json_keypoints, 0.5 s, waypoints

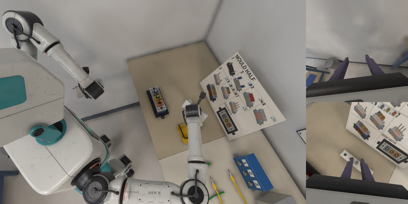R 624 -314 970, 52 0 -85, 1 -100 0, 28. L 274 227 1066, 1 73 -69, 96 -21 -20, 67. Base. Camera 205 -334 1780, 32 27 -91, 67 -75 1
{"right": {"points": [561.6, -313.9, 1072.5, 624.2, -289.8, 970.2, 624.4, -337.6, 970.3]}, "left": {"points": [272.4, 140.1, 1148.5, 315.5, 218.1, 1057.2, 232.6, 236.4, 1074.8]}, "base": [0.0, 0.0, 0.000]}

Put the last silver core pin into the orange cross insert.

{"right": {"points": [562.0, -314.1, 1066.4, 624.7, -303.8, 964.1, 624.8, -323.8, 964.1]}, "left": {"points": [272.0, 140.1, 1148.5, 315.4, 218.0, 1057.3, 232.7, 236.7, 1075.0]}, "base": [0.6, 0.1, 0.000]}
